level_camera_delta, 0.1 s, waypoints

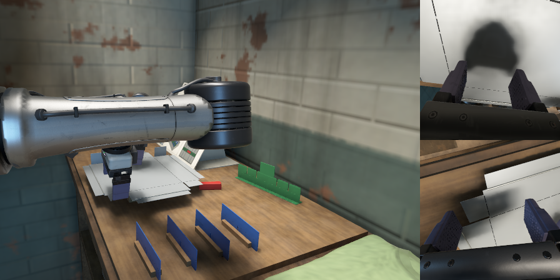R -229 316 759, -14 96 26, -45 -29 84, 94. L -238 325 979, -15 98 -8, 47 0 -88, 64. Camera 1203, 1 26 97, 100 -3 0

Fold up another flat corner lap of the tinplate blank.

R496524507499500500500 L499520498500499500500
